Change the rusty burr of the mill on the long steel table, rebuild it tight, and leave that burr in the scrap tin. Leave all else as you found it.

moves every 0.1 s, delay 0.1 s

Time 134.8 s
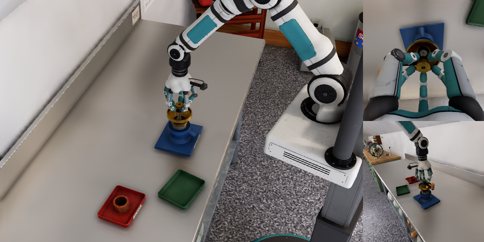C541 R499789603500600500401500483041t500472646i527491646m516523647r483523646l473492646e563653571

R502499500500446500500
R502499500500446500500
R502499500500446500500
R502499500500446500500
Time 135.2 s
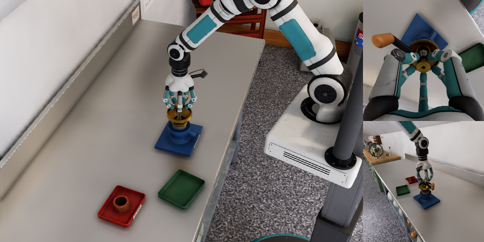C541 R499789603500600500452500412041t500472646i527491646m516523647r483523646l473492646e563653571

R501499500500446500500
R501499501500446500500
R502499501500448500500
R502499500500453500500
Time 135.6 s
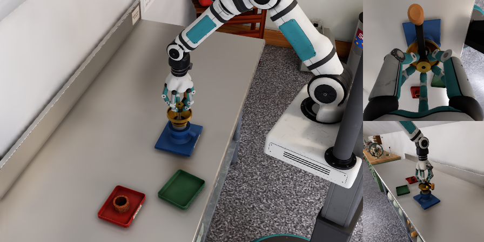C541 R499789603500600500529500404041t500472646i527491646m516523647r483523646l473492646e563654571

R502499500500460501500
R501499500500470501500
R502499500500480500500
R501499500500490500500
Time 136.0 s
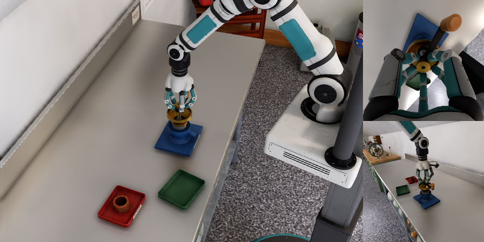C541 R499789603500600500574500433041t500472646i527491646m516523647r483523646l473492646e563653571

hold
hold
R502499501500502500500m500499500
R502499501500503500500t500503500i497501500m498497500r502497500l504501500
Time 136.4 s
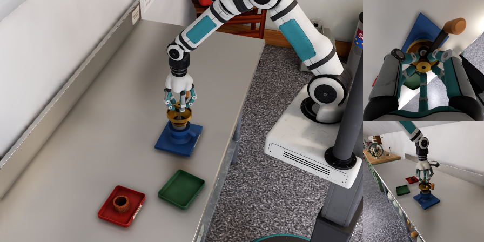C541 R498789603500600500577500437041t500472646i527491646m516523647r483523646l473492646e563654571

R502499500500503500500t500504500m497496500
R502499500500505500500t500504500i496501500m497496500r503497500l504501500
R502499500500510500500t500504500i496501500m497496500r503497500l505501500
R501499500500518500500t500503500i496501500r503497500
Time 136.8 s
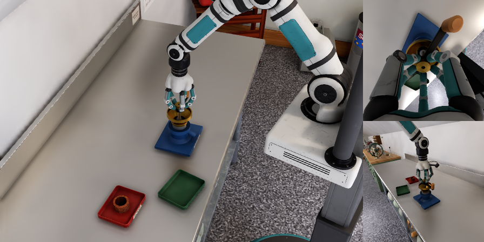C541 R499789603500600500573500431032t500476646i523492646m514519647r485520646l477493646e563654571

R501499500500533500500t500503499i496501498m497495497r503496498l505502498
R502499500500546500500t500509496i488504494m491488492r507489494l513504493
R502499501500552501500t500512493i483507490m487484488r510485490l518505489
R502499501500553501500t500513493i483507490r510485490l519505489
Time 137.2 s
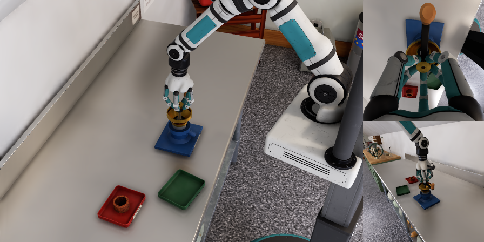C541 R499789603500600500528500404027t500479646i520492645m513517646r488517645l479494646e563654571

R502498500500554500500i484507490m488484489
R501498500500554500500t500513493i483508489m487483488r510484489l520505488
R501498500500553500500i482508488m486482487r511484488l521505487
R502498500500553500500i482508489r511484489
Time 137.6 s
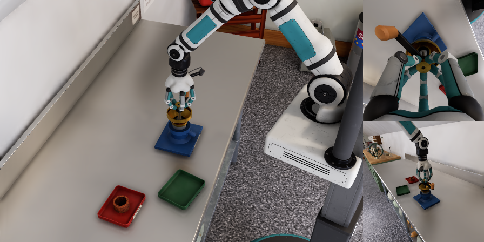C541 R499789603500600500451500413026t500479645i520493645m512517646r488517645l480494646e563653571

R502498501500554500500
R502498501500554500500
R502498500500554500500
R502498500500554500500
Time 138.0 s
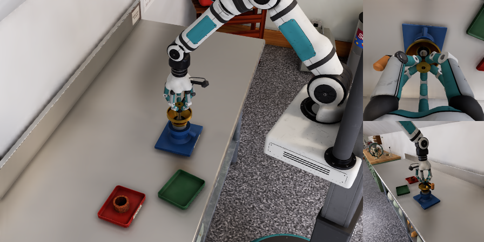C541 R499789603500600500404500474026t500479645i519493645m512517646r489517645l480494645e563654571

R502498500500554500500
R502498500500554500500
R502498500500553500500
R502498500500553500500
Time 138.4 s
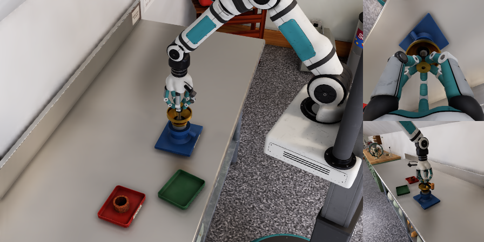C541 R499789603500600500414500550026t500479645i519493645m512517646r489517645l480494645e563654571

R502498500500554501500t500514492i482509489r510484489
R502498500500554501500
R502498500500554500500
R502498501500554500500
